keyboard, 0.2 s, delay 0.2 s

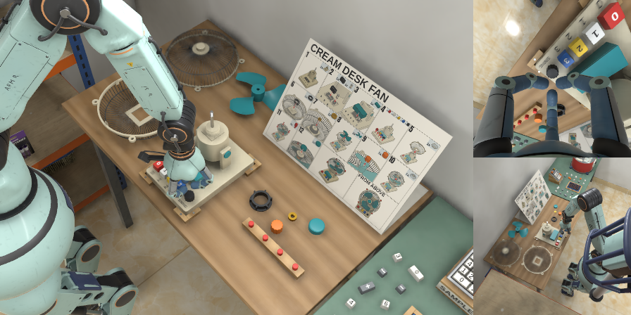R -117 1087 687, 1 100 0, 57 -1 82, 13, tips 0 -14 133, 13 7 133, -13 7 133. Base. Camera 1168, 0 81 58, 100 0 0

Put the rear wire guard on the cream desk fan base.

-
